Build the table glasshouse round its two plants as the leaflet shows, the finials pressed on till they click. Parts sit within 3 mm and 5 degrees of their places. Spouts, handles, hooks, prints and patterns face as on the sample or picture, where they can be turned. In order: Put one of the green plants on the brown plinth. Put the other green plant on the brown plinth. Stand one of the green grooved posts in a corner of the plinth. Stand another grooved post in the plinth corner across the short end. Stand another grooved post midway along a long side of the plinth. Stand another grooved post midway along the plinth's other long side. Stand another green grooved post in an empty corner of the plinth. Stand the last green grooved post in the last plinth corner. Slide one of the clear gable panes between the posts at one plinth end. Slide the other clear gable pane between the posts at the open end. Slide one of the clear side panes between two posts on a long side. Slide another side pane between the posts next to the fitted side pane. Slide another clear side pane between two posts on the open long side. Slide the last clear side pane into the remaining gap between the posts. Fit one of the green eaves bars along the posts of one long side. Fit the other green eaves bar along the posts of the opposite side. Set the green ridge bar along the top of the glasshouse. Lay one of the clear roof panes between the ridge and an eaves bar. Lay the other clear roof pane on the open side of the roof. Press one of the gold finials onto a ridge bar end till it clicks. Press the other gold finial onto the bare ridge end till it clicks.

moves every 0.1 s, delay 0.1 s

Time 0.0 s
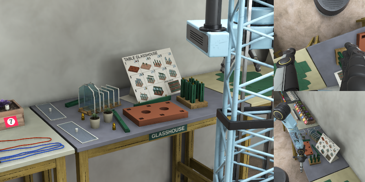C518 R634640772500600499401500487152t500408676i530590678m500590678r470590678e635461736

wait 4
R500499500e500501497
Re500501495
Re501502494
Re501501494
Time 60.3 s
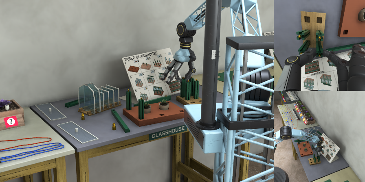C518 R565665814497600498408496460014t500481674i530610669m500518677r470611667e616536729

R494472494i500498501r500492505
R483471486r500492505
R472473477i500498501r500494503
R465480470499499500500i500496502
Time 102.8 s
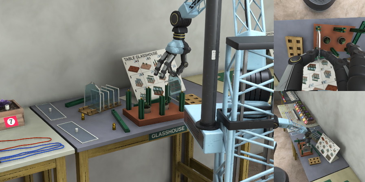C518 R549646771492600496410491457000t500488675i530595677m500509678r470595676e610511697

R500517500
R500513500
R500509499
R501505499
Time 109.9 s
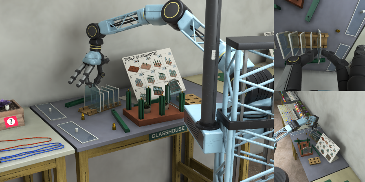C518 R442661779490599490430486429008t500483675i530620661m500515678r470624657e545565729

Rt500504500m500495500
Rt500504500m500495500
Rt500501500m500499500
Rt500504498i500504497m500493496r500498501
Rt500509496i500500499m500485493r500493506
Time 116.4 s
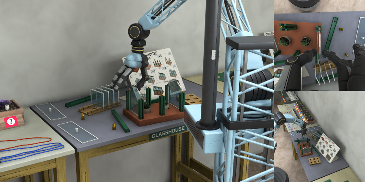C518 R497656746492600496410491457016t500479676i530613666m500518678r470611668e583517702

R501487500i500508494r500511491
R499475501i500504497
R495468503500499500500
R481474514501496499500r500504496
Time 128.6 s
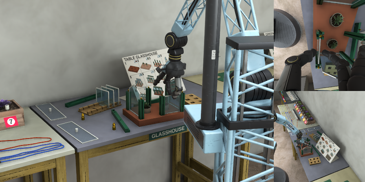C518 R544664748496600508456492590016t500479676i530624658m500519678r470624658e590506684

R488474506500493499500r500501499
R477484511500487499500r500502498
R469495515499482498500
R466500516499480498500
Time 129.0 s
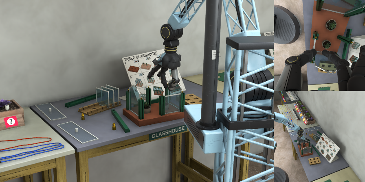C518 R538655751497600507444492583016t500479676i530625657m500519678r470623659e591504680

R467501516500481499500e492513525
R467501516500481499500r500503497
R468501516500481499500
R467501515500480499500
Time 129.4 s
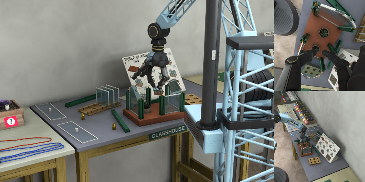C518 R523655758498600505423495563016t500479676i530625657m500519678r470623659e587510691

R467501515500480500500
R467502516500481500500
R467502516500481500500
R467502516500481499500
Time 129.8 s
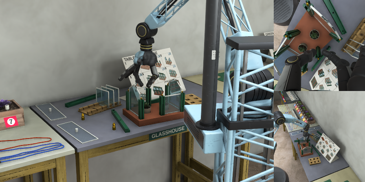C518 R509656764498600504408496538016t500479676i530625657m500519678r470622659e582516701

R468501516500481499500
R467502515500481500500
R467501515500481500500
R468501516500481500500
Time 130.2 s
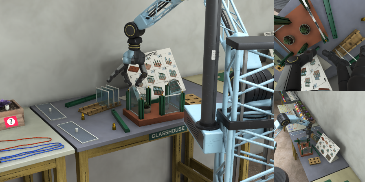C518 R494657771498600502401498510016t500479676i530625657m500519678r470622659e576525710

R467502516500480500500
R467502516500480500500
R467502515500481500500
R468502515500481500500
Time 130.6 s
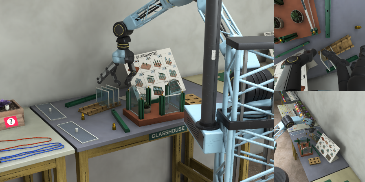C518 R480657777498600501402498480016t500479676i530625657m500519678r470622659e569535719

R468502516500481501500
R467502516500481501500
R468503515500481500500
R469504515500482500500
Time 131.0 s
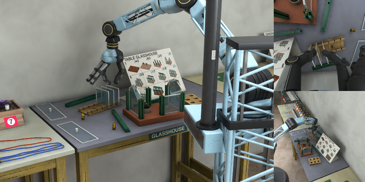C518 R466658784498600499412498453016t500479676i530625657m500519678r470622659e561548727

R472504514500484500500
R477505511500486501500
R483506507500490501500
R490506505500494500500
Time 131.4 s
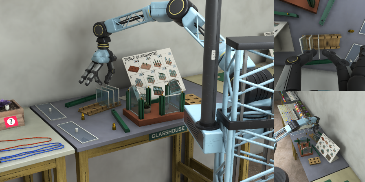C518 R454660789498600498425497434016t500479676i530625657m500519678r470622659e551561731

R495504503501497500500
R498502501
R500499500
R500499500500500501500
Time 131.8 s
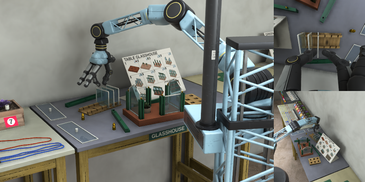C518 R452662790498600498428497431016t500479676i530625657m500519678r470622659e548565732

hold
hold
hold
R501503500500499499500
R501507500501498499500
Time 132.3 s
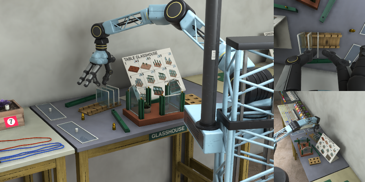C518 R452662790498600498428497431016t500479676i530625657m500519678r470622659e549565732

R501513500
R502515500501499500500
R502516500
R501514500500499500500
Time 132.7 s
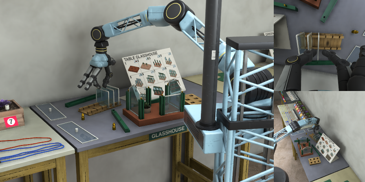C518 R453666790499600499429498429016t500479676i530625657m500519678r470622659e548566732

R500511500
R500508500
hold
hold
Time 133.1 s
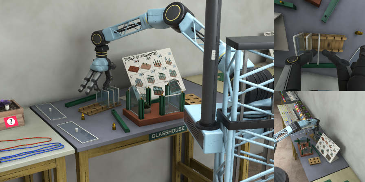C518 R453671790499600499430498429016t500479676i530625657m500519678r470622659e548568733

hold
hold
Rt500502500m500498500r500502498
Rt500505500m500495500
Rm500495500
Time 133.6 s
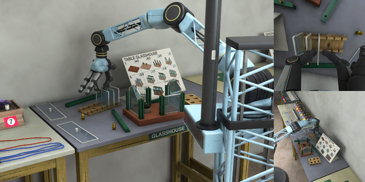C518 R453672790499600499430498429014t500480676i530625657m500518678r470622660e548568733

Rt500505500m500494500
Rt500505500m500494500
Rt500505500m500494500
Rt500505500m500495500
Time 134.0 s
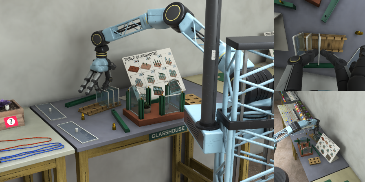C518 R453672790499600499430498429002t500485676i530625657m500511679r470621660e548568733

Rt500502499m500495498
Rt500507496i500495505m500487493r500500499
Rt500512494i500493506m500479489r500496503
Rt500514494i500493506m500479489r500493505
R500495500t500514494i500490508r500494504
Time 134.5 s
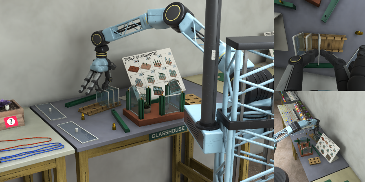C518 R453672790499600499430498429000t500487675i530622660m500509678r470617663e548568733

R501488500i500493505r500496502
R501476499i500495503m500479489
R502466498500502500500t500513494r500502499
R506457495500505500500e509478492
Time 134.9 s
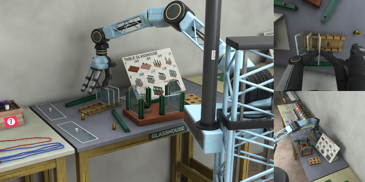C518 R453666790499600499430498429000t500488675i530607671m500509678r470605672e549566732

R511452491500509500500e514471490
R517454486500513500500e518464486
R520460482500517500500i500505497r500501499e520461483
R522469481500519500500
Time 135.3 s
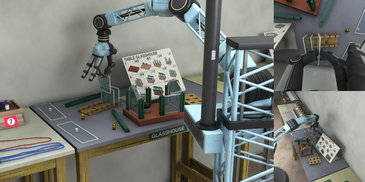C518 R457648786498600500421498438000t500488675i530603673m500509678r470608671e555553727

R523477481500519500500
R523483481500519500500
R523485481500519500500
R522487480499518500500
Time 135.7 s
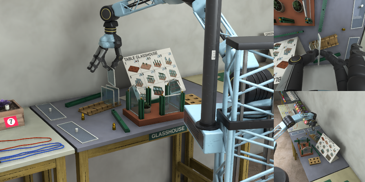C518 R467637778498600502407499463000t500488675i530607671m500509678r470604673e564538719

R522489481499518500500
R523490481500519500500
R523489481500519500500
R522489480500518501500
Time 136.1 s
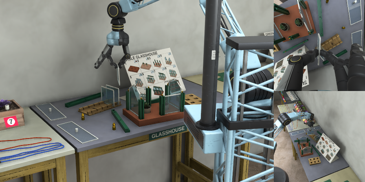C518 R477632770498600503401498490000t500488675i530608671m500509678r470604673e571526709

R522490481500518501500
R523489480499519500500
R522489480499519500500
R523490481500518501500
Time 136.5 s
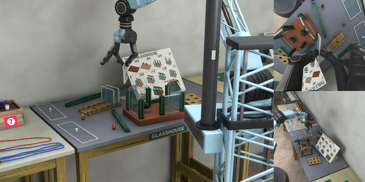C518 R486628762497600504402497518000t500488675i530608670m500509678r470604673e577516698

R522490481500518501500
R523489481500519501500
R522490481499519500500
R522490481499518501500
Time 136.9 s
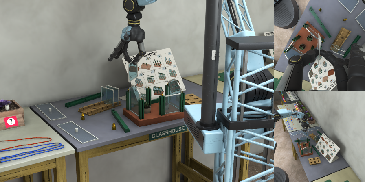C518 R496623754497600505411495545000t500488675i530608671m500509678r470604673e583509686

R522491481500518501500
R523493481500519501500
R522496480500519501500
R522502481499518501500
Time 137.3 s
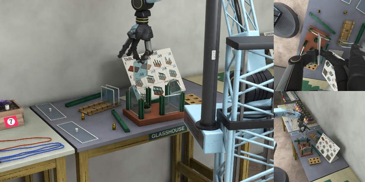C518 R506620746496600506427493568000t500488675i530608670m500509678r470604673e589503674

R523509481499518501500
R521520483500517501500
R518530485500515501500
R512534490499510500500
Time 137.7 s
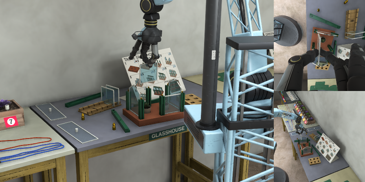C518 R515624738496600507448492585000t500488675i530608670m500509678r470604673e593500664

R506531495499505500500
R501523498
R500513499
R500506500
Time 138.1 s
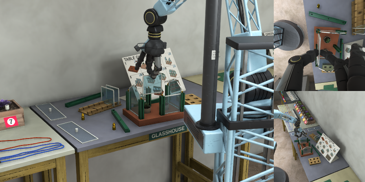C518 R519637735496600506457493590000t500488675i530608670m500509678r470604673e591501667

hold
hold
hold
hold
R499502500500500499500
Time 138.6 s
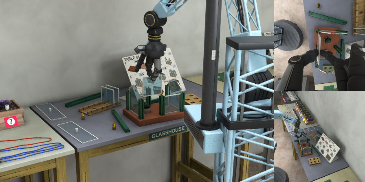C518 R519638735496600507456493590000t500488675i530608670m500509678r470604673e591501668

R499504501
R499507501500500499500
R500507501
R500507500
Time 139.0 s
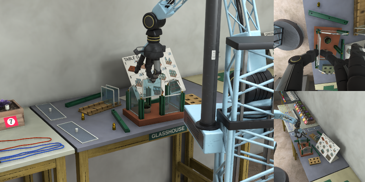C518 R518640735498600506456493590000t500488675i530608670m500509678r470604673e590502670

R500508500
R500510500
R500513500
R500518500
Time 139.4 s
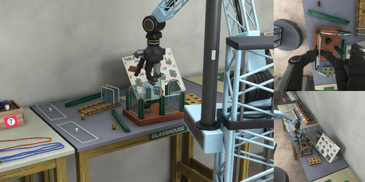C518 R518644735498600506456493590000t500488675i530608670m500509678r470604673e588502672

R500522500
R500524500
R500524500
R500523500
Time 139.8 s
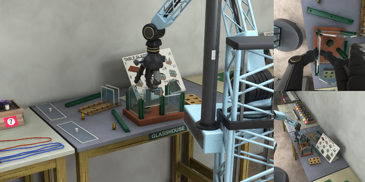C518 R518654735498600506456493590000t500488675i530608670m500509678r470604673e585505677

R501521500
R501519500
R500516499
R500513499
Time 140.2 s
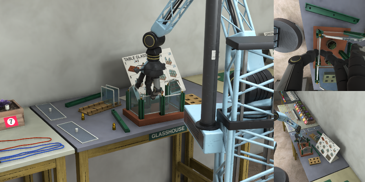C518 R518663735498600506456493590000t500488675i530608670m500509678r470604673e581508683

R500509500
R500505501
hold
hold
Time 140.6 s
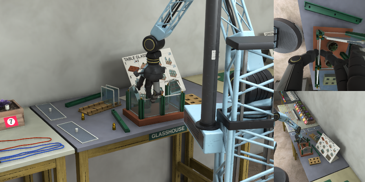C518 R518666735498600507456493590000t500488675i530608670m500509678r470604673e579509685

Rt500510496m500484493r500503498
Rt500503499m500494498r500501499
Rt500499500m500501500r500501500
hold
Rt500499500
Rm500500499r500501499
Rt500497500i500502499m500503500r500502499
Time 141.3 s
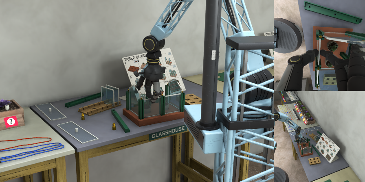C518 R518666735498600507456493590001t500486676i530608670m500511678r470603673e579509685

Rt500492500i500507495m500509500r500509495
Rt500491500r500514490
Rt500495500i500512490m500505500r500513490
R500499500t500499500r500508494
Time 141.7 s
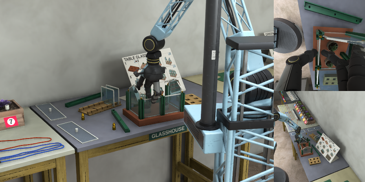C518 R518666735498600507456493590014t500480676i530612668m500517678r470611669e579509685

R500494500i500509492
R500488500r500505496
R500478501r500505495
R499471504500498499500i500507494r500505495
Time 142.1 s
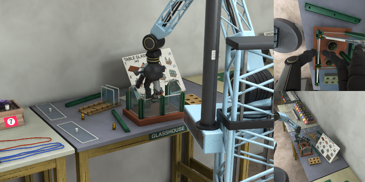C518 R518664735498600507456493590017t500479676i530617664m500519678r470618663e580508684

R495477513500491499500i500507494r500505496e509498501
R491489523500485499500i500507494r500503497
R490499530499482499500r500503497
R489500530499481499500r500505496
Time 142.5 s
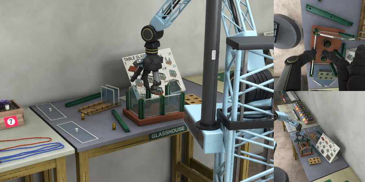C518 R516655741498600507446493584017t500479676i530621660m500519678r470620662e584507684

R489500529500481499500r500503497
R489501530500482499500
R489502529500482499500r500505496
R489502529500482499500r500507494
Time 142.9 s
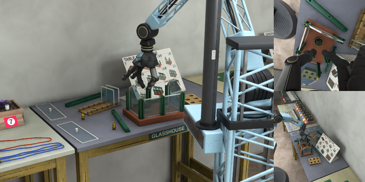C518 R511655753498600505425496565017t500479676i530625657m500519678r470617663e583513695

R488501527500482500500
R487501526500482500500
R486501526500482500500r500503497
R483502524500482500500
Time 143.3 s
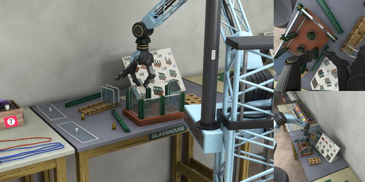C518 R506656765498600503410497543017t500479676i530625657m500519678r470622659e582520706

R483502523500482499500r500503497
R482501522500481499500
R480501521500481500500r500504496
R479502519500482500500
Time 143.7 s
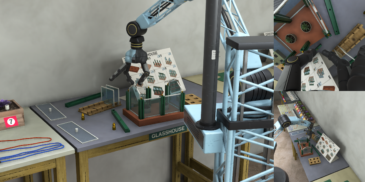C518 R498656775499600502401498516017t500479676i530625657m500519678r470622660e579528715

R478502518500482500500
R476502517500482500500r500503497
R475501516500482501500
R474501515500482501500r500503497
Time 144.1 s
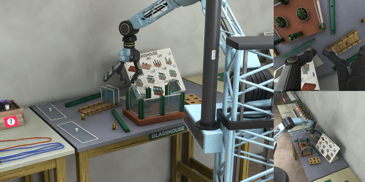C518 R488657783498600500401499488017t500479676i530625657m500519678r470622660e575537724

R473502513500482500500
R473503513501482500500
R472503513500482500500r500503497
R472502512500481501500
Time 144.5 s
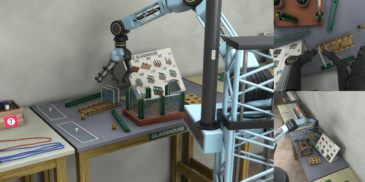C518 R477658789498600499408498462017t500479676i530625657m500519678r470621660e568548730

R473504512500482501500
R475504511500484500500r500503497
R479504510501486500500e484525508
R483505508501489501500r500503497
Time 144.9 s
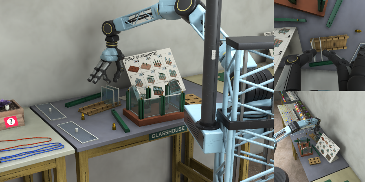C518 R465659794498600498421497439017t500479676i530625657m500519678r470620661e560560735

R490505505500493501500r500503497
R494505502500496500500r500506495
R497503501
R500501501r500507493
